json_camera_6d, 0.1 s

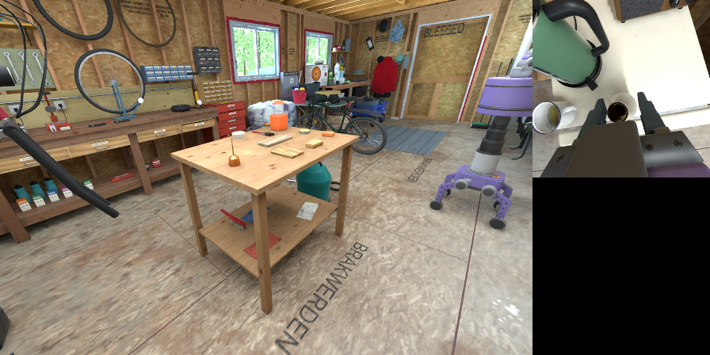R 2427 -413 1219, 41 91 3, -70 34 -63, 55. Base. Camera 1289, -5 -90 -42
{"arm": {"position": [2.427, -0.413, 1.219], "rotation": [0.581, -0.243, -0.777, -0.700, 0.337, -0.629], "gripper": 0.055}, "base": [0.000, 0.000, 0.000]}

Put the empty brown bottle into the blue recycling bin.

{"arm": {"position": [2.427, -0.419, 1.216], "rotation": [0.599, -0.203, -0.774, -0.700, 0.337, -0.630], "gripper": 0.055}, "base": [0.000, 0.000, 0.001]}
